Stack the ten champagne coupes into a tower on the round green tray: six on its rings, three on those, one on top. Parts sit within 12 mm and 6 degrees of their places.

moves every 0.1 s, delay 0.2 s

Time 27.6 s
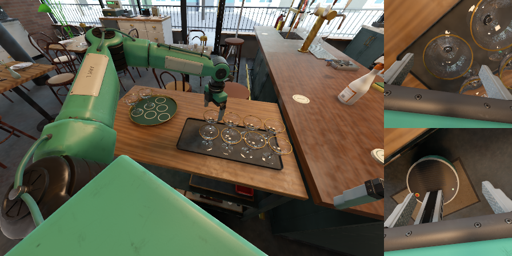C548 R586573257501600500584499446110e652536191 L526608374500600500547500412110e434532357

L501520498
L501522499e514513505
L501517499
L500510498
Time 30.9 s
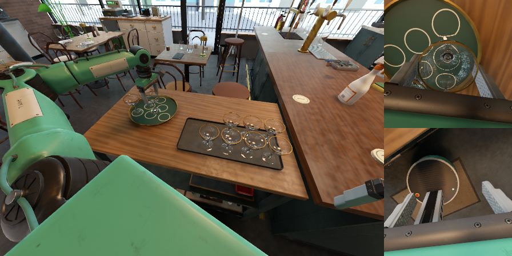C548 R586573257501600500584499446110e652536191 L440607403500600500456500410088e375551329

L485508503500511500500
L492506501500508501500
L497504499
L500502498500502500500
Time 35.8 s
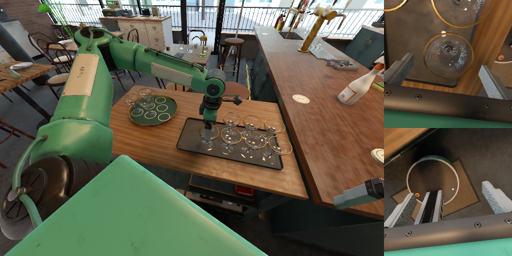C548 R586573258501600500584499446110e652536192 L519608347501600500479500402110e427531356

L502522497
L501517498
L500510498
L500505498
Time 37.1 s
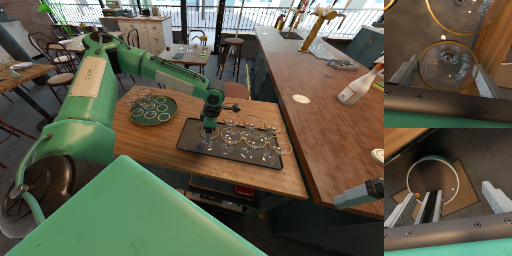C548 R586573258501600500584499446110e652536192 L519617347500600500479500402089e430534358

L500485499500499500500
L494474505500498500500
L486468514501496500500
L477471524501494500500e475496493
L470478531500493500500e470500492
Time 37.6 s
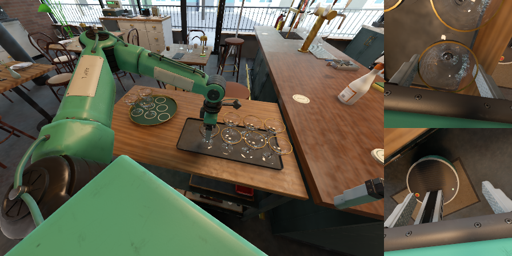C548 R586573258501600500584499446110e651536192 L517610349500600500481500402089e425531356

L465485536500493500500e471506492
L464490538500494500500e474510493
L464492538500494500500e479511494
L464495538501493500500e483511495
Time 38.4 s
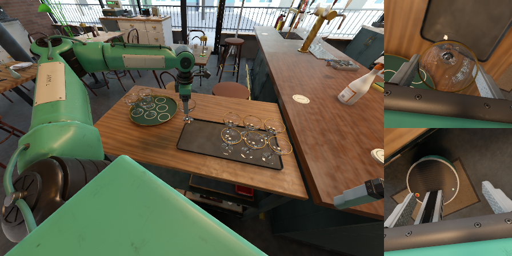C548 R586573257501600500584499446110e652536191 L489600380500600500500500400089e399536346

L463500538501493500500e501506502
L464501538501494501500e506505505
L464503538501494501500e509504507
L464505538500493500500e512504509
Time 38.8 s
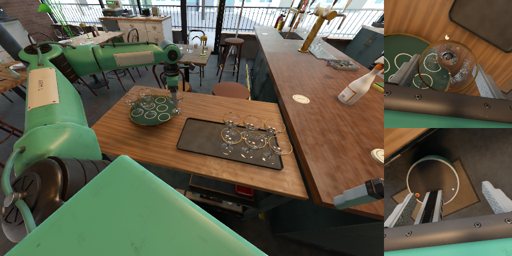C548 R586573257501600500584499446110e652536191 L474600397500600500510500400089e393539343

L465507536500493500500e514504510
L468510533501494500500e518504513
L473512528501494500500e520503514
L479514522501493500500
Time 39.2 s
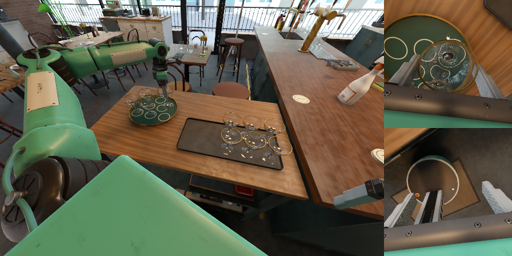C548 R586573257501600500584499446110e652536191 L459603413500600500519500402089e392542342

L486514515500494501500
L492514508500495501500
L496511502500496500500
L498507499
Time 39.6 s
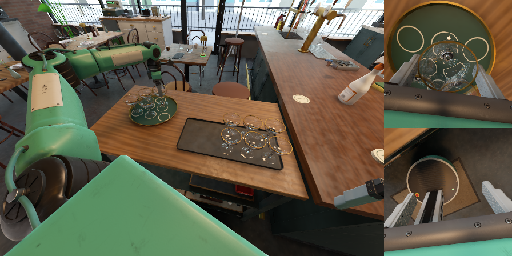C548 R586573257501600500584499446110e652536191 L451609422500600500528500404089e393543344

L499502498500499500500
hold
hold
L499506497
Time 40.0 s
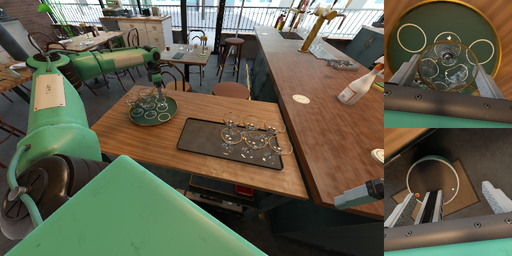C548 R586573257501600500584499446110e652536191 L450611423500600500531500405089e393544344

L497511497
L496513497
L497510497
L498506497
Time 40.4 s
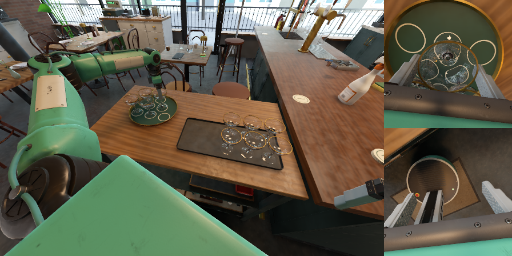C548 R586573257501600500584499446110e652536191 L449615423500600500531500405089e393545344

L499503497501500500521
hold
hold
hold
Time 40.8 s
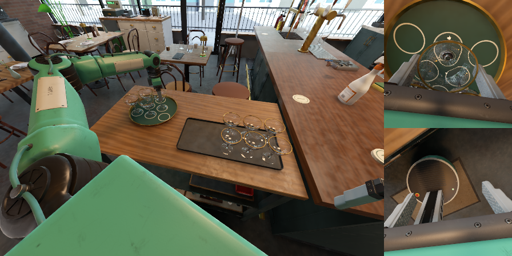C548 R586573257501600500584499446110e652536191 L448617423500600500530500405110e392546344

hold
hold
hold
L500488498
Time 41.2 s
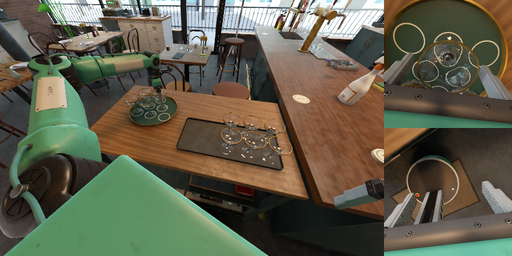C548 R586573257501600500584499446110e652536191 L449617423500600501530501405110e392546344

L501476497500499500500e519492512
L506466494e519488511
L515464489500498500500e521488512
L529472481e525490515
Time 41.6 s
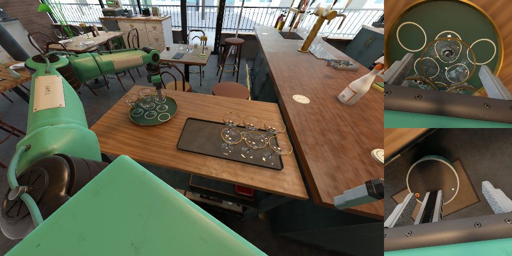C548 R586573257501600500584499446110e652536191 L450609422500600501531501405110e392544343

L541483475499498500500e529489516
L547491472499498500500
L549494472500498500500
L549496471500498500500
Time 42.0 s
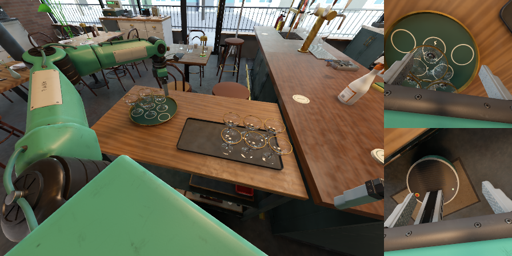C548 R586573257501600500584499446110e652536191 L465600414500600500534500406110e396539345

L549497471500498500500e539491519
L550498471499498500500e541490518
L549499471499498500500e543492518
L549500471500498500500e544494517
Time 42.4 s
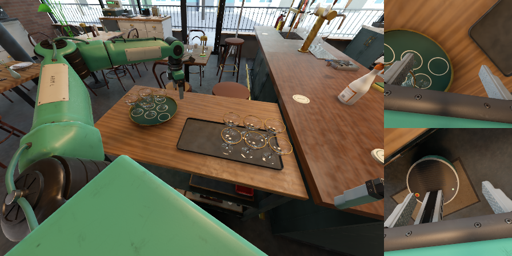C548 R586573257501600500584499446110e652536191 L486599403500600500537500407110e405535349

L549500471e546495516
L549500471500498500500e548496515
L549500471e550497514
L549501471500498499500e550498512
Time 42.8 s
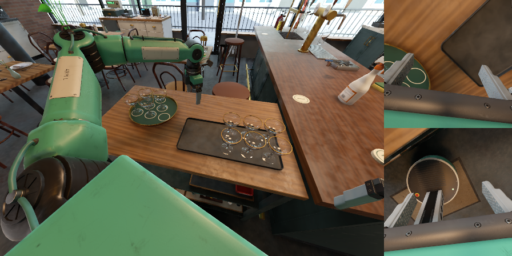C548 R586573257501600500584499446110e652536191 L506599392499600501540501408110e419531354

L549502472499498499500e551499510
L549502472499498500500
L548503472500498500500
L546505473
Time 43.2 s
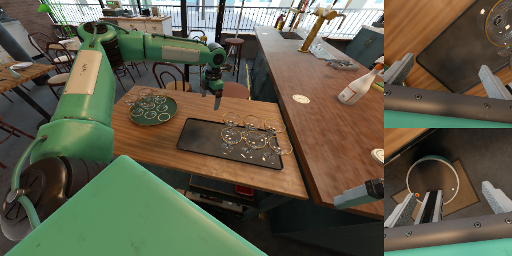C548 R586573257501600500584499446110e652536191 L527600381499600500542500409110e436528357

L541507475500498499500e549507503
L535509479500498500500e543506501
L528510484500498500500
L518512488500498500500
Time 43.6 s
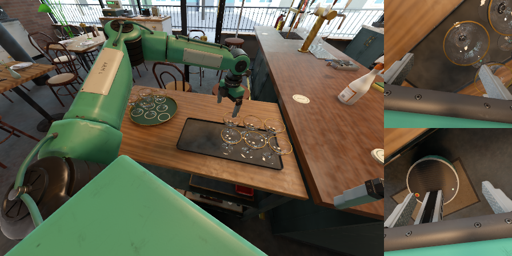C548 R586573257501600500584499446110e651536192 L544603371499600500545500411110e452527357

L509513493
L503510497
L501506498500499499500
L500502498
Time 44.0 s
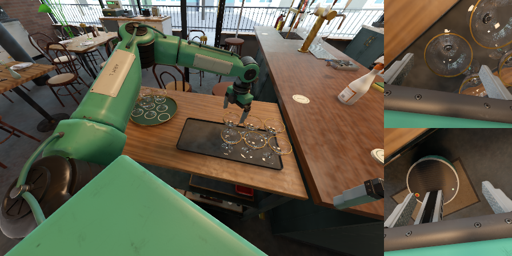C548 R586573258501600500584499446110e651536192 L550608368499600500547500411110e458530357

hold
L500500498
hold
hold
hold
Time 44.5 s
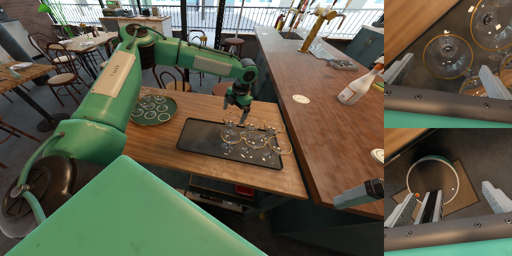C548 R586573257501600500584499446110e651536192 L550608368500600500547500412110e458530357

L500510498
L501520499
L501523499
L500518499
L500510498
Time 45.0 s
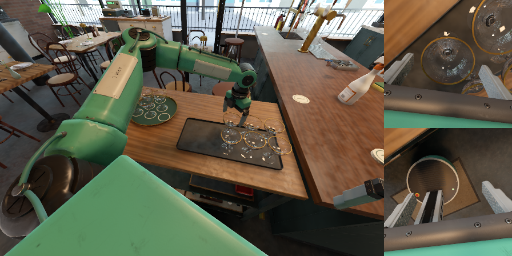C548 R586573257501600500584499446110e651536192 L550614368500600500547500412110e459533358

L500505497
hold
hold
L500500499501500500474
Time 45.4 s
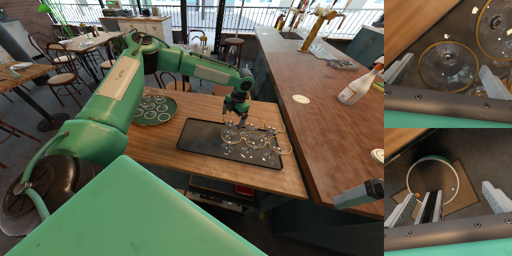C548 R586573257501600500584499446110e651536192 L550617368500600500547500412110e459535359

hold
hold
hold
L500498498e510505500
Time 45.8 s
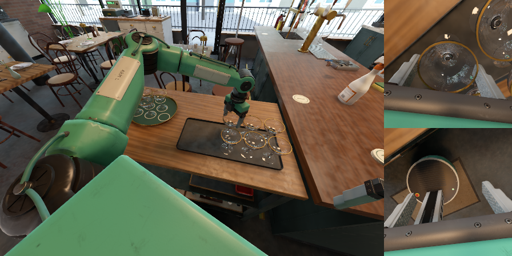C548 R586573257501600500584499446110e651536192 L550617368500600500547500412089e459535359

L498488499
L495477502500499500500
L485468508500497500500
L476464516500495500500
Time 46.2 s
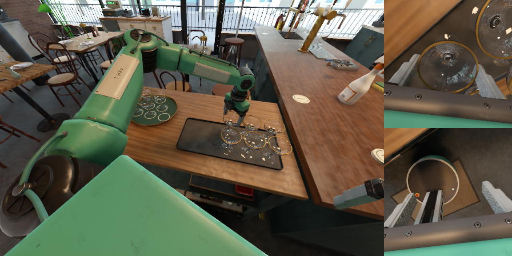C548 R586573257501600500584499446110e651536191 L549613369500600500548500412089e457532358

L467466523500494501500e478494499
L461471527500493501500e476496499
L458475529500493500500e474500499
L456479530500494500500e475504499
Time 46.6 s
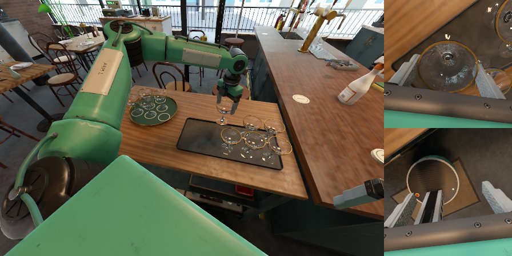C548 R586573257501600500584499446110e651536192 L536599378500600500555500416089e444527357

L455483531500494500500e478506499
L455484531500494500500e481506499
L454486531500494501500e483507499
L454487531501493501500e487508500
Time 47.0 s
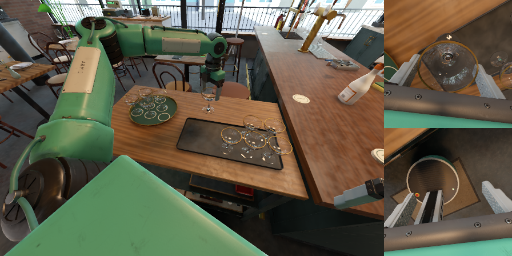C548 R586573257501600500584499446110e652536191 L517591392501600500562499422089e429526355

L454488532501493501500e490508500
L454488532500494500500e494508501
L455488532500494500500e497507501
L454488531501494500500e500506502
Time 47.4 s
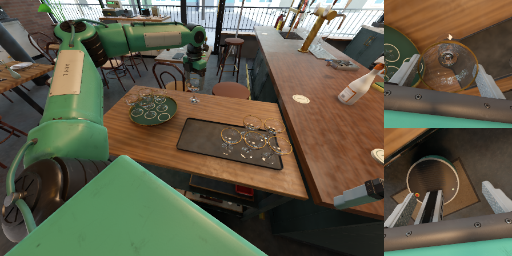C548 R586573257501600500584499446110e652536191 L498586406500600500569500428089e417528352

L454488531501493501500e505506504
L454488531500493501500e509506505
L454489531500494500500e513506507
L454491531500494500500e517505508
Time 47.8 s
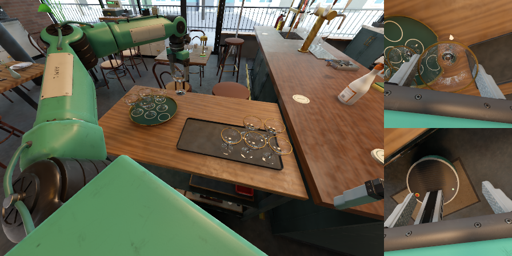C548 R586573257501600500584499446110e652536191 L478582421500600500576500435089e411529350

L453493531500494500500e522506511
L453495531501493501500e527507513
L454500530501493501500e532510515
L456507529500494501500e540513517
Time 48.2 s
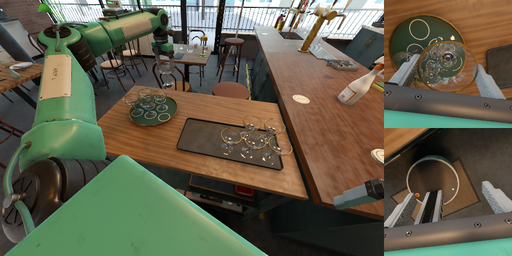C548 R586574257501600500584499446110e652536191 L458579435500600499581499442089e410530350

L464522523500494501500
L474537515501494501500
L486547506501494500500
L495547499500493500500
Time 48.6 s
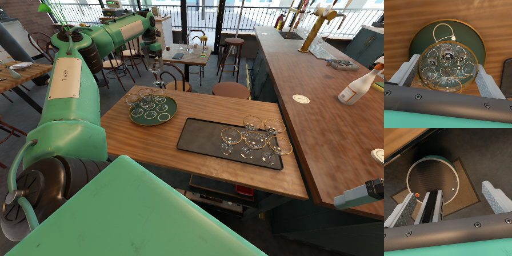C548 R586573257501600500584499446110e652536191 L443587446500600499586500449089e413535352

L500542496500493501500
L501534496500494501500e531521514
L500525496500495500500e531517513
L500516496500495500500
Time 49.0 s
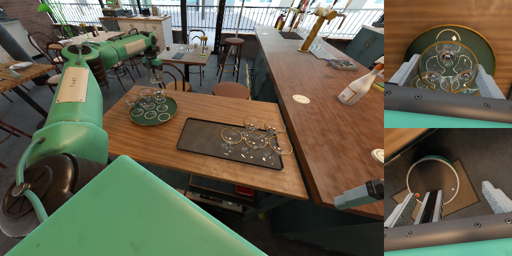C548 R586573257501600500584499446110e652536191 L442606447499600499591500458089e412543353

L500510496
L500505496500498500500
hold
L499499495
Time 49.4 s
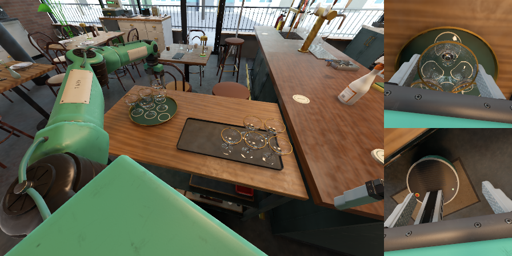C548 R586573257501600500584499446110e652536191 L442611447500600499593500462089e412545354

hold
hold
L499504495
L498510494
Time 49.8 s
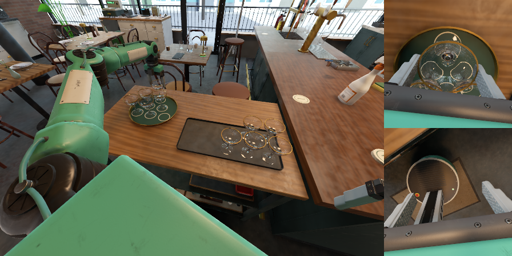C548 R586573257501600500584499446110e652536191 L442612447500600499593500462089e412545354

L498512494
L498509494
L499505494
L499502495500500501521
